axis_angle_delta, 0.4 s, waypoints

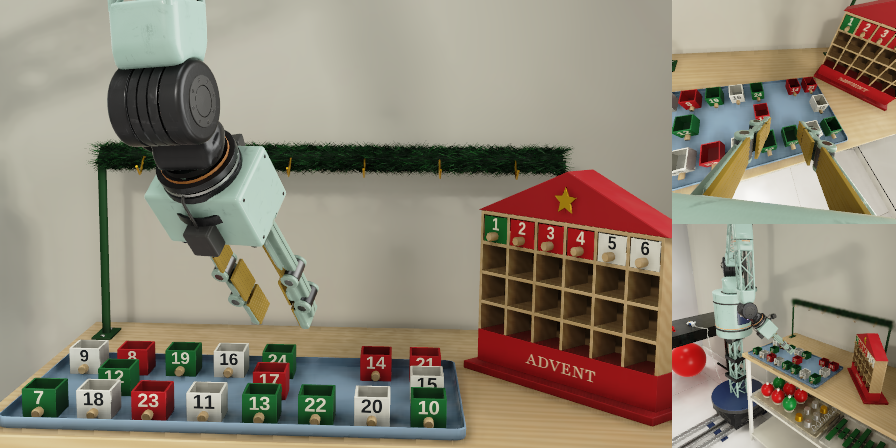R 677 -119 159, 28 61 -74, 92 -39 2, 54. Base. Camera 796 -1362 448, -4 99 -15, 100 4 1

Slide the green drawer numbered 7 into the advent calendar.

position: -14.9 -1.5 -2.4; rotation: 0.01 0.09 1.00 13.7
base: 0.0 0.0 0.0
